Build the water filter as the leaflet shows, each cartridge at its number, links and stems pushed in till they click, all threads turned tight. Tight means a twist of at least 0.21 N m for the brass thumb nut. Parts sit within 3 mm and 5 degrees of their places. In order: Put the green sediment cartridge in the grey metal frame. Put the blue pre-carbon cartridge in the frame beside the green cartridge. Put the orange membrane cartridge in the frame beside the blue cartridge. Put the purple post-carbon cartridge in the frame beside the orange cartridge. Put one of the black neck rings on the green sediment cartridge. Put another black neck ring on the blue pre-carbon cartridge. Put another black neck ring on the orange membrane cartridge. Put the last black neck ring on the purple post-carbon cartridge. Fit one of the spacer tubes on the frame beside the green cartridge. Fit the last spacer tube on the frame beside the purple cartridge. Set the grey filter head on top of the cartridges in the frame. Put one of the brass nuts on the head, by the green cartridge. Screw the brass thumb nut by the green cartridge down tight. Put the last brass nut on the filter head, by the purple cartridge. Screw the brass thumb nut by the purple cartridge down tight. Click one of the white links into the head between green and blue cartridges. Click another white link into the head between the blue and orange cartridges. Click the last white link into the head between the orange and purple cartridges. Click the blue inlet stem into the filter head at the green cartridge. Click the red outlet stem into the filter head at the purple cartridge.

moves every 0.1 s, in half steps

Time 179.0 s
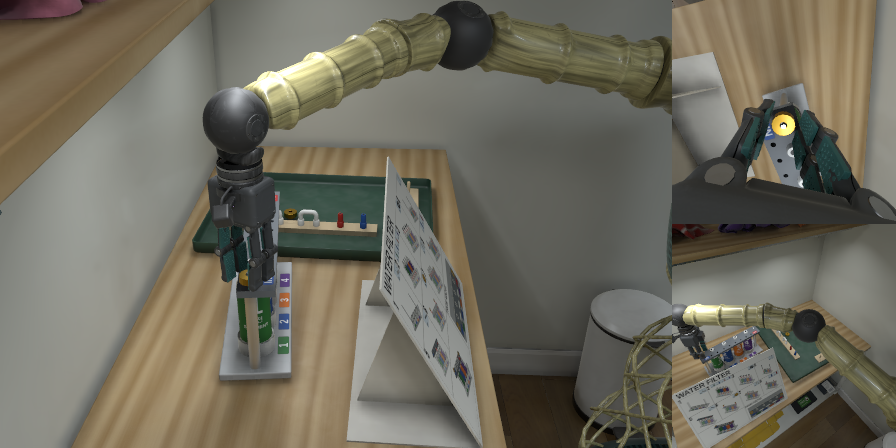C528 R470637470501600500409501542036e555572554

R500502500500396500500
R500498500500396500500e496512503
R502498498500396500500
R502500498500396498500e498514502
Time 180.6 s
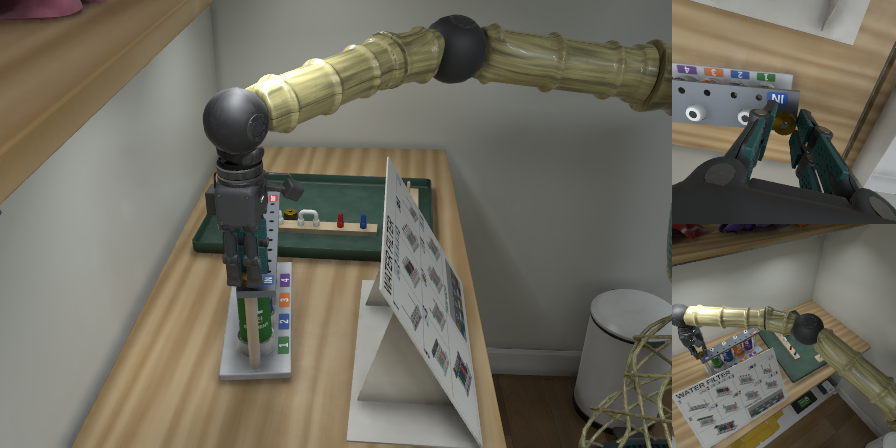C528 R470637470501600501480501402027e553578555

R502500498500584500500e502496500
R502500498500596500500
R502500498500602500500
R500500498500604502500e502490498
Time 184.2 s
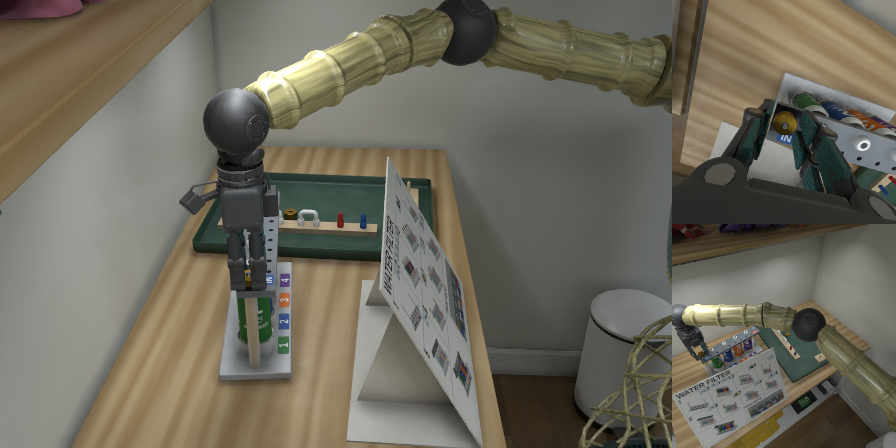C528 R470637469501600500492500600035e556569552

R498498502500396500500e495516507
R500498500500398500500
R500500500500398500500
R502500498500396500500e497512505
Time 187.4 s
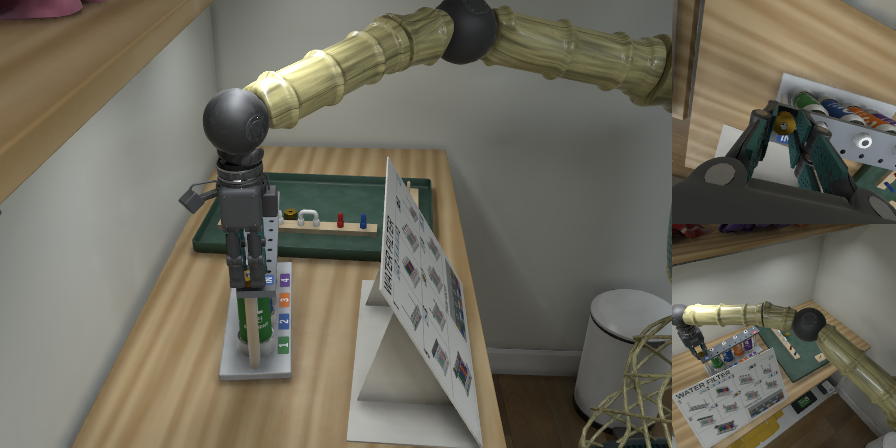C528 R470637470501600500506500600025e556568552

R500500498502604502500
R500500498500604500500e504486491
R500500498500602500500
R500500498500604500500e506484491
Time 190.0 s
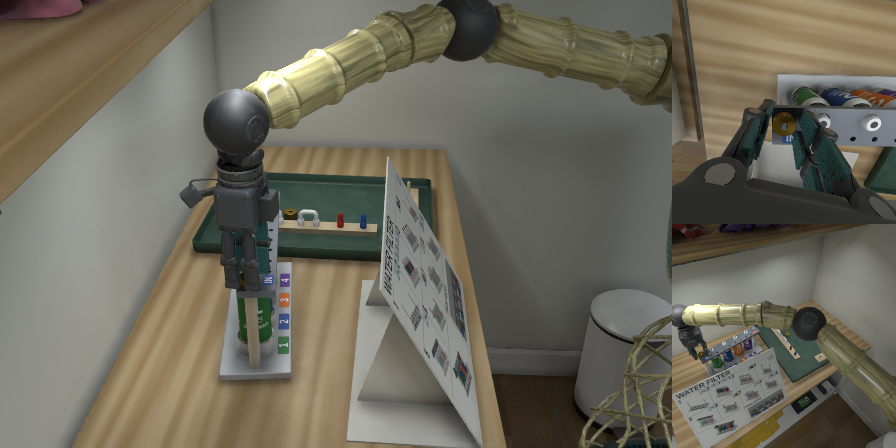C528 R470637470500600501511499599036e556567551

R502500500500396498500
R500502502500396498500
R500500500500396500500e495516507
R500498500500396500500
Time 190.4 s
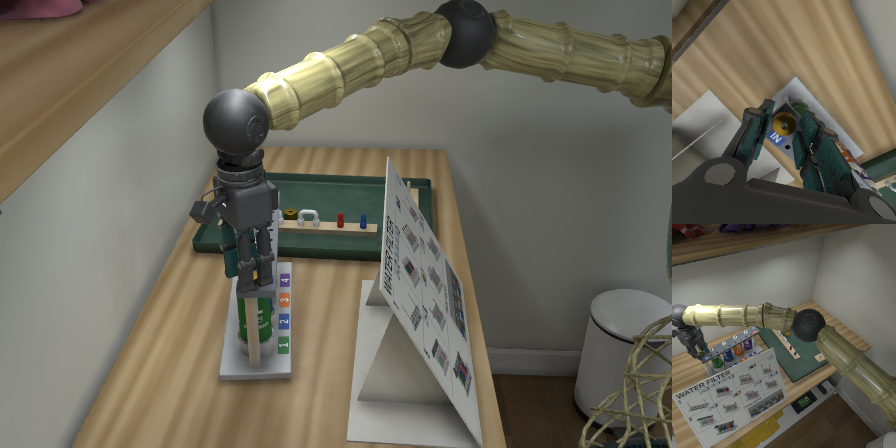C528 R470637469501600501439500579036e555570553

R500500500500396500500
R500500500500396500500e497512507
R502500500500396500500
R500500500500396500500e497512505
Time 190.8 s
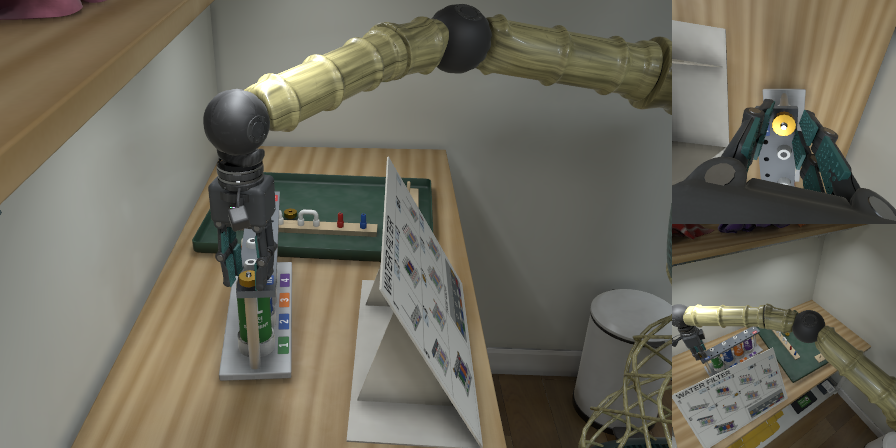C528 R470637470501600501401501514036e555573554

R500500500500396500500
R502500498500396498500e499514504
R502500498500396500500
R500500500500396500500e497514505
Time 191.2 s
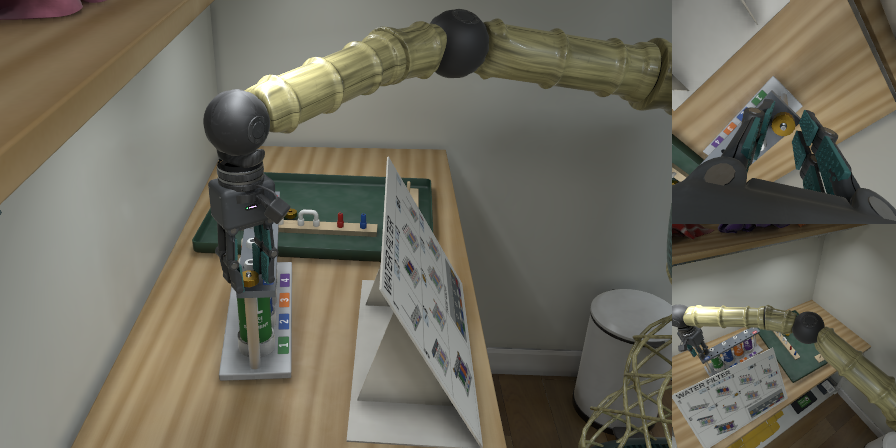C528 R470638469500600501420501440036e554575555

R500498500500398500500
R500500500500398500500
R500500500500408500500e499508504
R502500500500430498464
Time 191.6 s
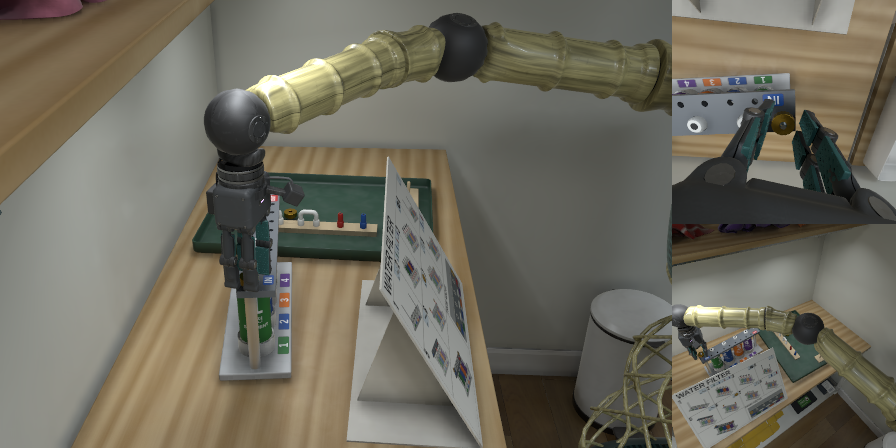C528 R470637470500600501478501402036e554577555

R500500500500486498500
R500500500500542500500e500500500
R500500498500580502500
R500500500500596502500
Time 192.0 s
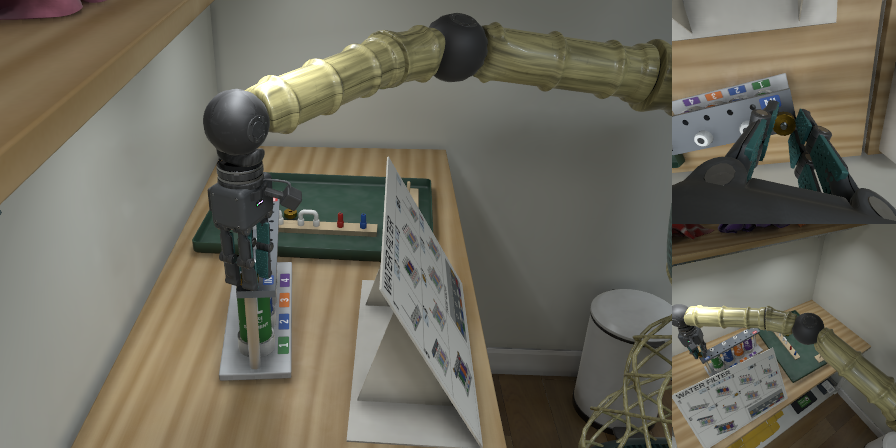C528 R470637470501600500447501415025e554577555

R500500498500602502500e502492498
R500500498500602500500
R500500498500600500500
R500500498500602500500e504490497
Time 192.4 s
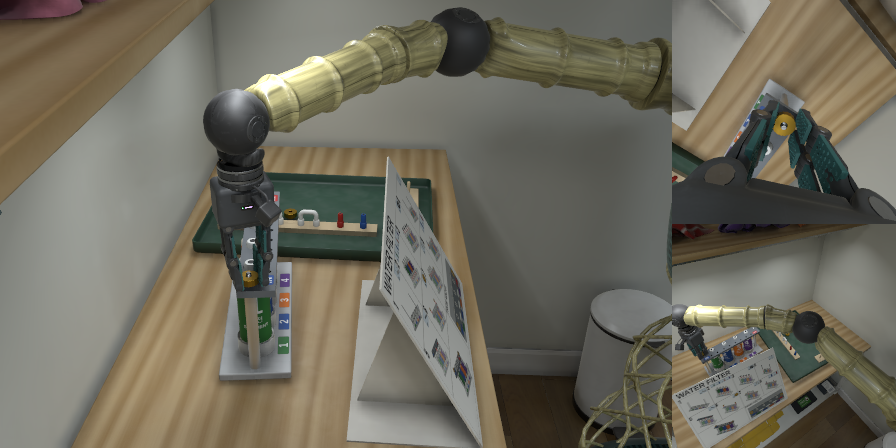C528 R470638470501600500403501475025e554575554

R500500498500602500500
R500500498500602500500e501492496
R500500498502602500500
R500500498502602500500e505490493
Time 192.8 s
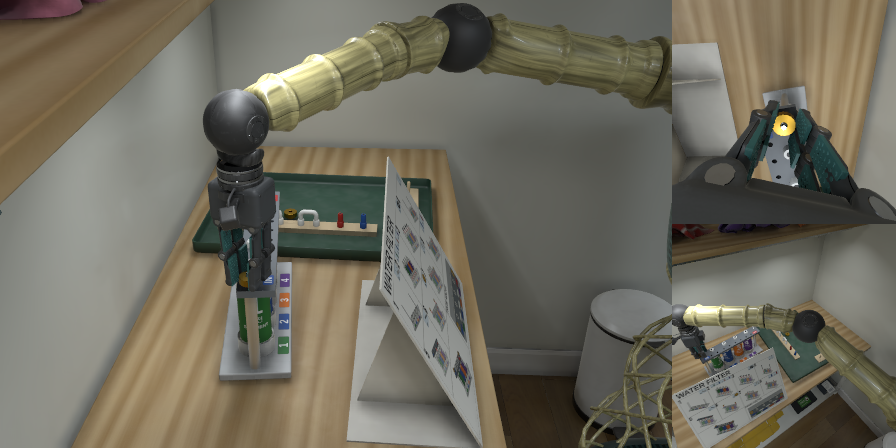C528 R470638470501600500413501549025e555573554

R500500498500602502500
R500500498500600502500e504488497
R500500498502600502500
R500500498502598500500e505490493
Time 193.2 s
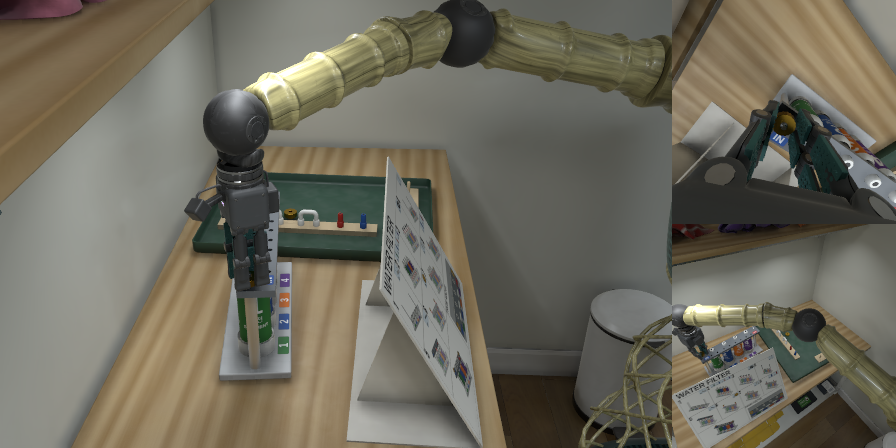C528 R470638470501600500470500595025e555570553

R500500498500586500500
R500500498500572502500
R500500498500564502500e503490495
R500500498500562500500
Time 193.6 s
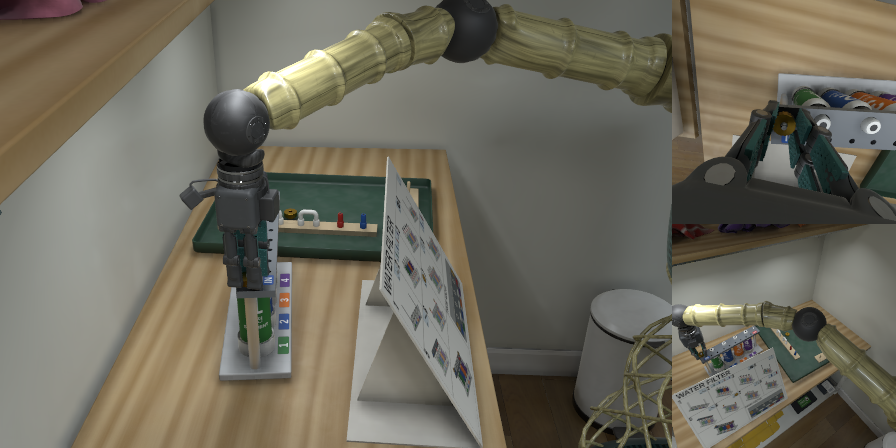C528 R470638470501600500523500597025e556568552

R500500498500564500500
R500498498500560500500e501494496
R500498498500546500500
R500498498500530500500
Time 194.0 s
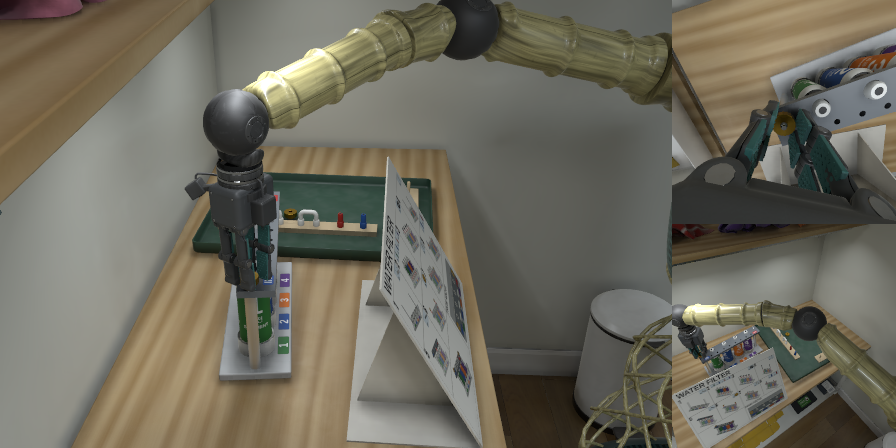C528 R470638470501600500556499583025e557566551

R500498498500524500500
R500500500500490500500
hold
hold
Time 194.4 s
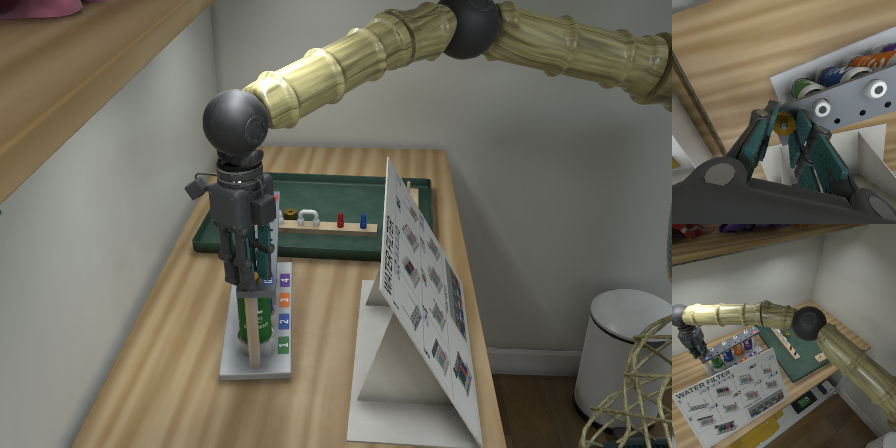C528 R470638470501600500557499582025e557566551

hold
hold
R500500498500514500500
R500500500500526500500
R500500500500520500500
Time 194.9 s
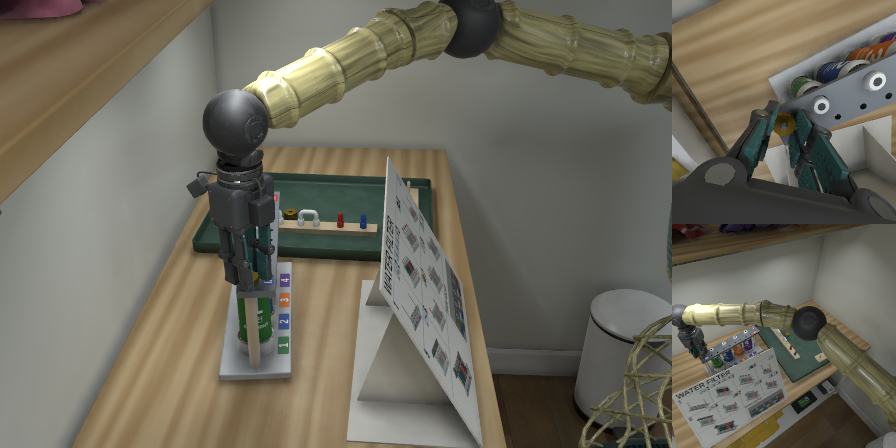C528 R470638470501600500565499576025e557565550

hold
hold
R500500500500516500500e498504502
R500500500500526500500
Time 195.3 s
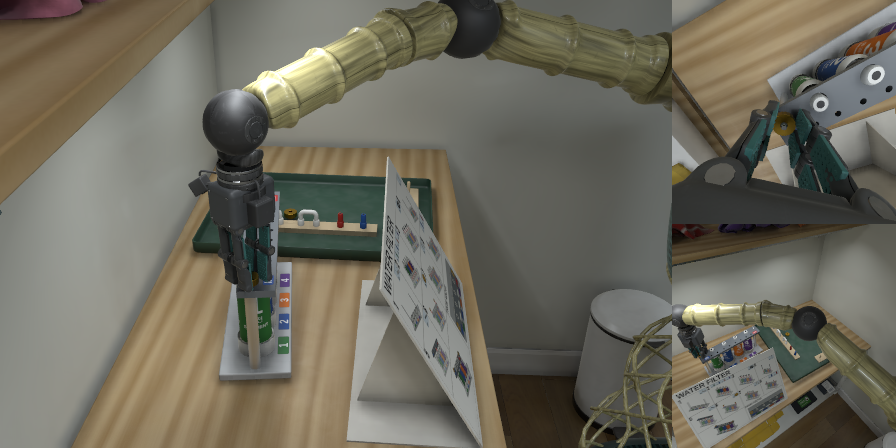C528 R470638470501600500570499571025e557566551

R500500500500520500500
hold
hold
R500500500500502500515
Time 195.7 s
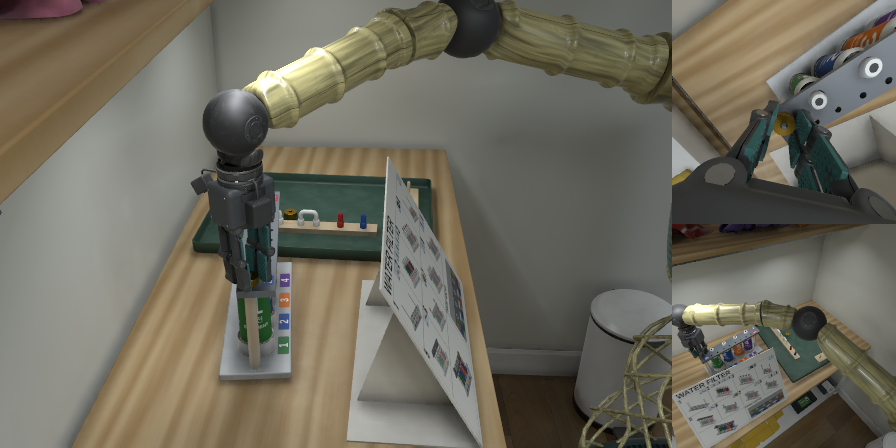C528 R470638470501600500574499567025e557565551

hold
hold
hold
R502496498
R502486498
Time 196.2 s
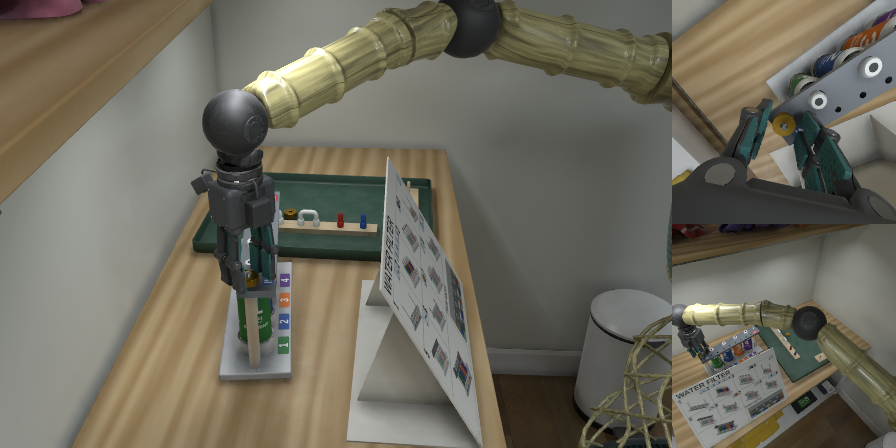C528 R470638470501600500574499567040e557565551

R500472502
R502456510
R503446522500502500508
R503448542e505468542
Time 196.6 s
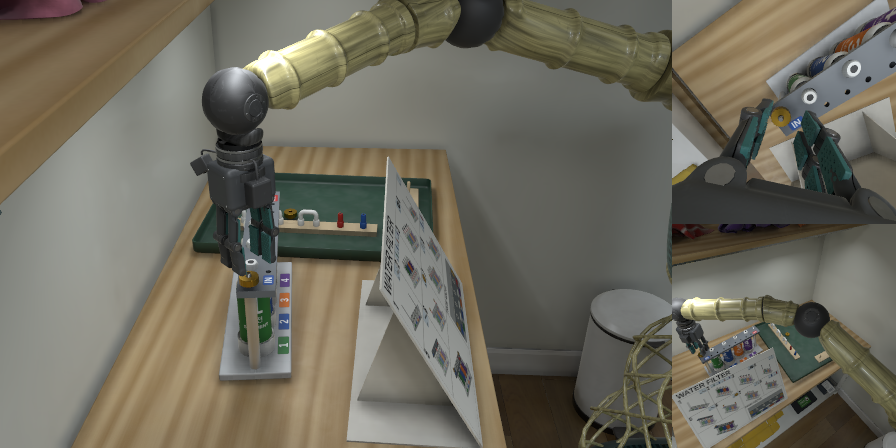C528 R470629472501600500575499566042e558560552

R503462563500504500500e503470563
R501480585500508500500e504470581
R504492599500512500500e507472593
R505502605500516500500e508478596
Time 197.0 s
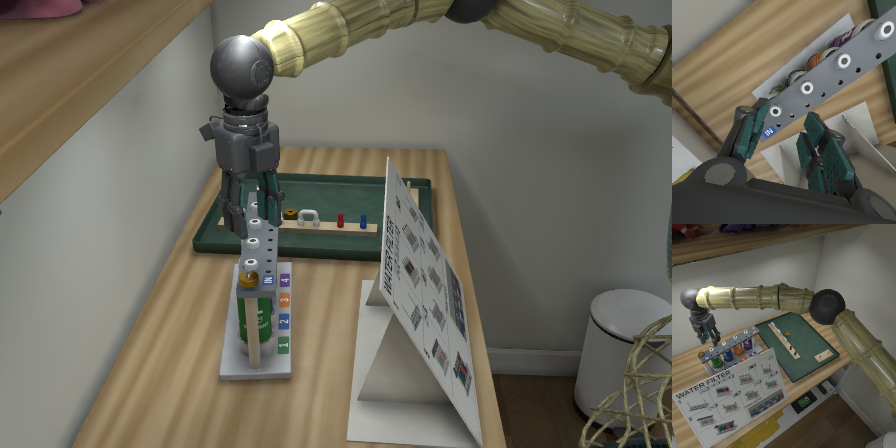C528 R471624489500600500578500562048e559554569

R505506605500520498500e511482592
R505510605500520498500e512484589
R506510607500520500500e516486589
R506508607500520500500e519486584
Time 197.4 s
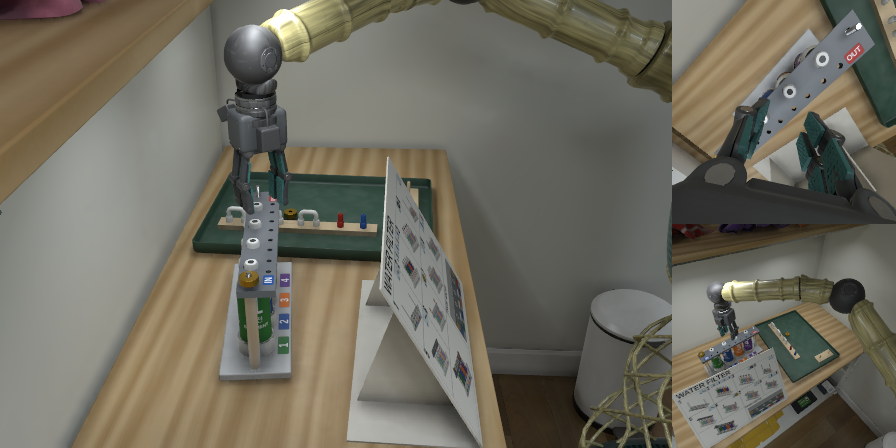C528 R472626512500600499587500550048e562550589

R506508607500520498500e521492581
R505508605502520498500e520496576
R506508607502520500500e524496577
R505508605500520500500e526496574
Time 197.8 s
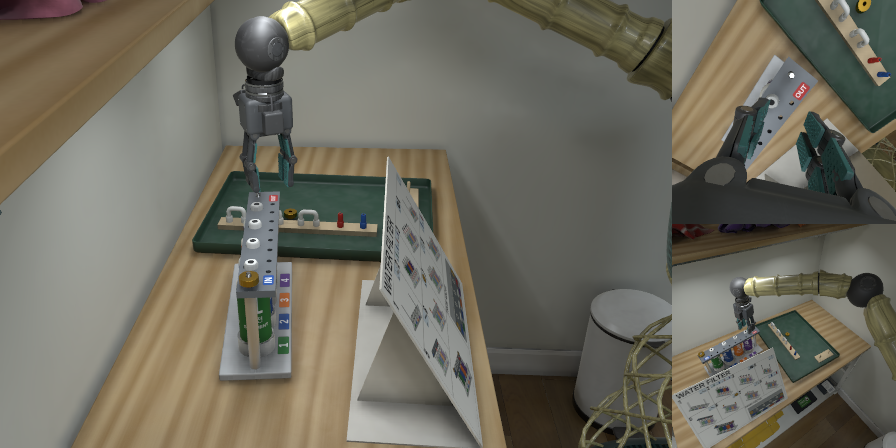C528 R473628532501600500592499538048e567548606

R506508607500520500500e527498572
R505508605500520500500e528498568
R506510607500520500500e528500566
R506512607500520500500e528504564
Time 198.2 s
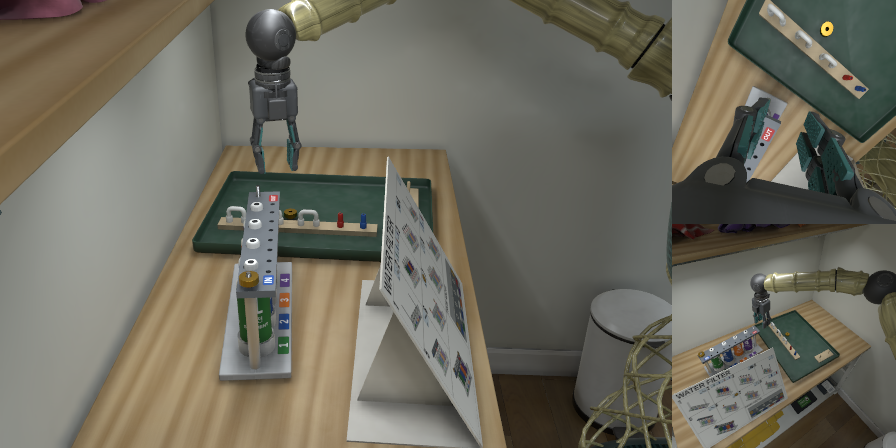C528 R474630558500600499598500522048e573548622

R505516605502520500500e527508560
R504522597502520498500e525510552
R504528589500518498500e522512547
R505536583500516500500e520516545
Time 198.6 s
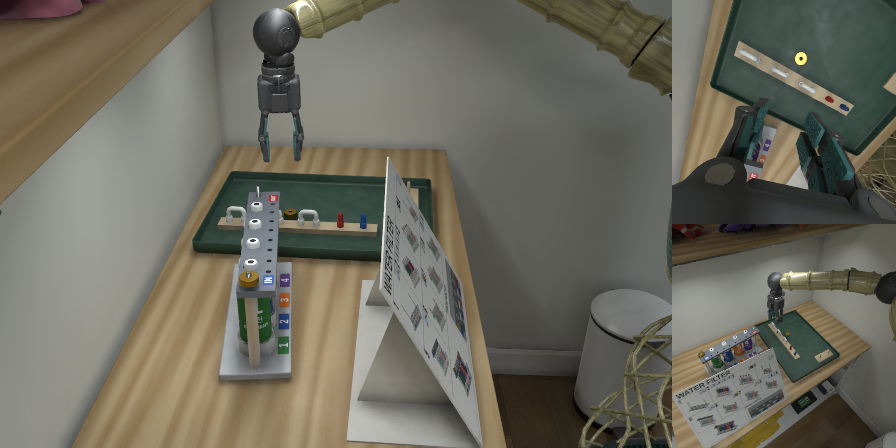C528 R475634577501600499600499509048e579550634

R505540574500516500500e516520540
R503548563502512500500e510524531
R501556555502510500500
R503562546
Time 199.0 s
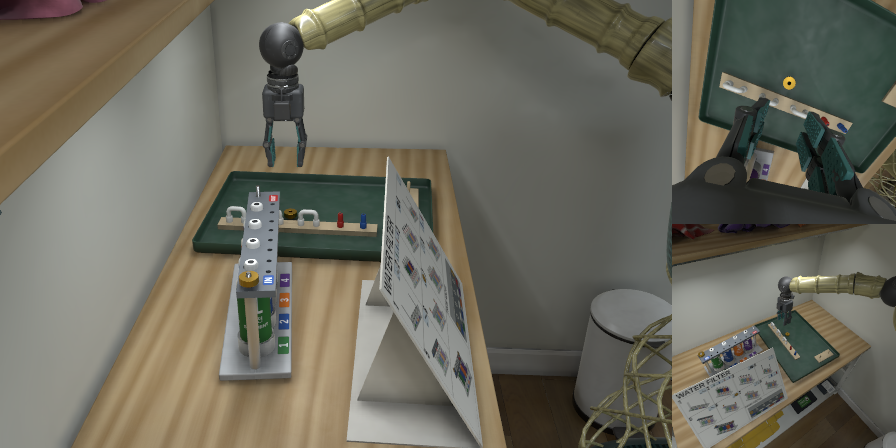C528 R476645594501600499600499498048e581555641

R503568542500504502500
R503576532e495538517
R503584522e490544512
R501580514e489538504
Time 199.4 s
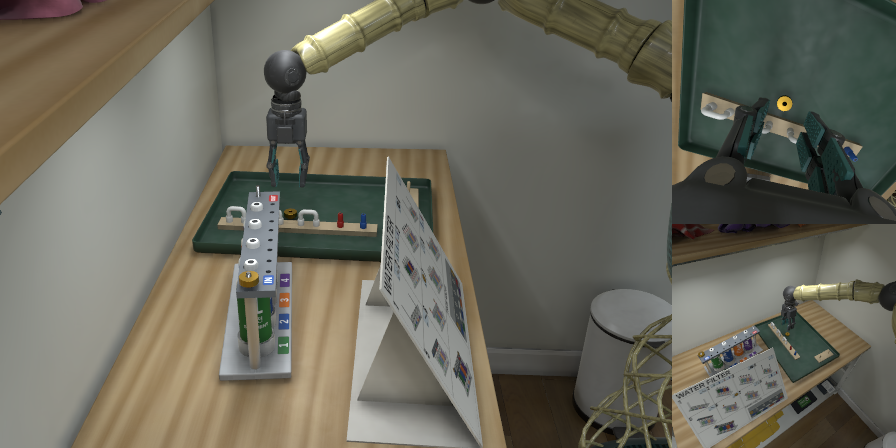C528 R476659601500600499600500496048e581563645

R501568506e485534499
R500544500
R502526500
R502514500
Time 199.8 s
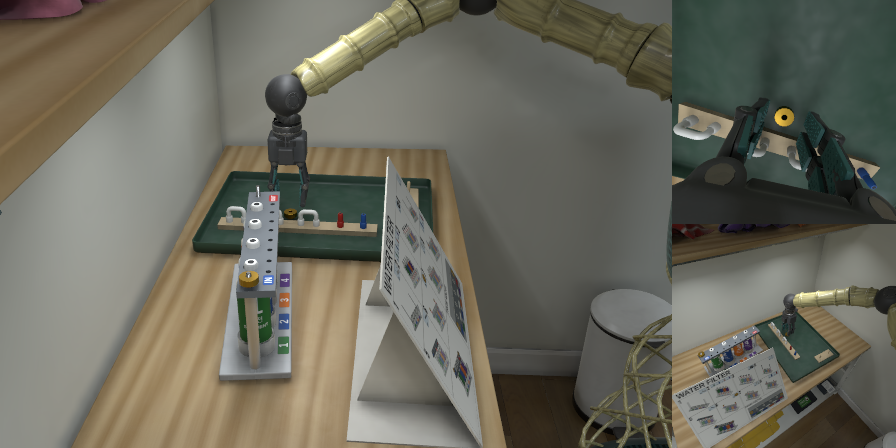C528 R476673602500600499600500496048e579568644

R502508500
hold
hold
R500498498
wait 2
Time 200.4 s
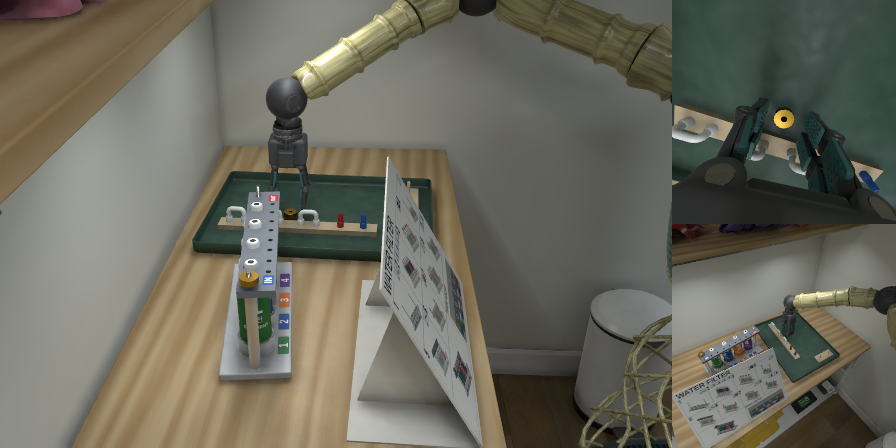C528 R476674602500600499600500496048e579568644

hold
R502506498
R502514498
R499522496
R499524496
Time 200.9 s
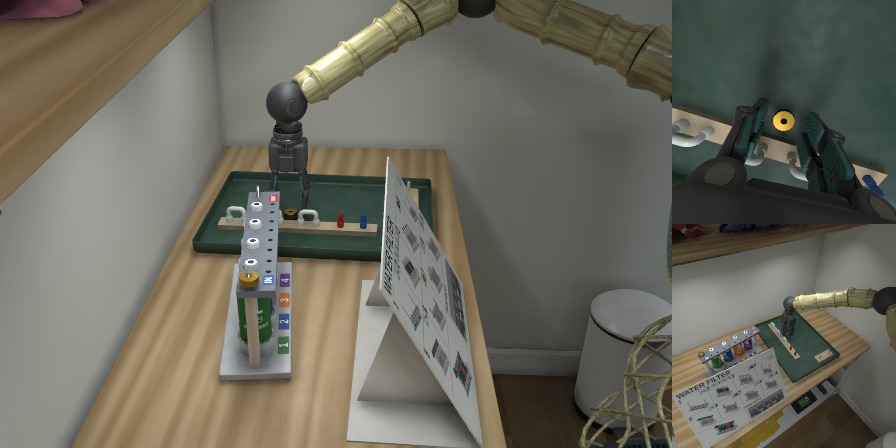C528 R476677602500600499600500496048e578569644

R500520498
R502514498
R502508498
hold
